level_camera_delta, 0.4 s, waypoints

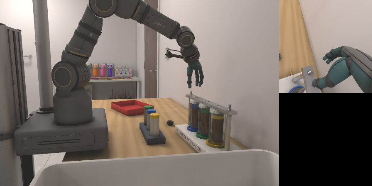R 229 117 941, 0 100 1, 69 0 72, 55, tips 12 5 105, 20 73 105, 5 73 105. Base. Camera 328, 0 16 99, 100 0 0

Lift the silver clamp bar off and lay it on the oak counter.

R515484382500560500499t500500500i500500500m500500500 B500500500
